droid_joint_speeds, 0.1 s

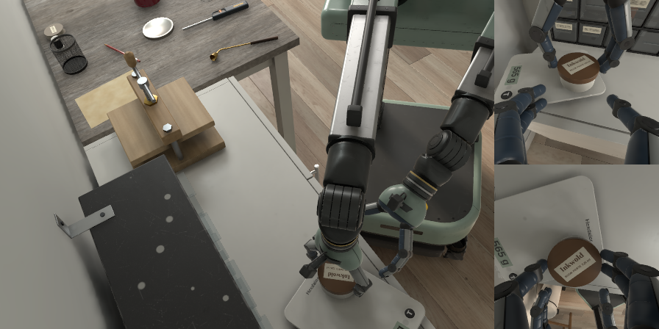R joints -2 88 265 0 -88 124, 734 -150 64, 0 -1 -100, -53 -85 1, 78, tips 0 -52 145, 12 43 147, -12 43 147. L joints -19 74 84 37 -22 47, 675 -104 52, 69 -47 -55, -56 -83 0, 90, tips 0 54 146, 12 -53 147, -12 -53 147. Torso joints 598. Camera 1073 -104 902, -52 -28 -81, -28 95 -14

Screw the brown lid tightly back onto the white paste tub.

[0.00, 0.00, 0.000, 0.00, 0.00, 0.00, 0.27, 0.000, -0.030, 0.000, 0.000, 0.080, 0.000, 0.000, 0.079, 0.000, 0.00, 0.00, 0.000, 0.00, 0.00, 0.00, 0.28, 0.000, 0.000, 0.000, 0.000, 0.000, 0.000, 0.000, 0.000, 0.000, 0.000]
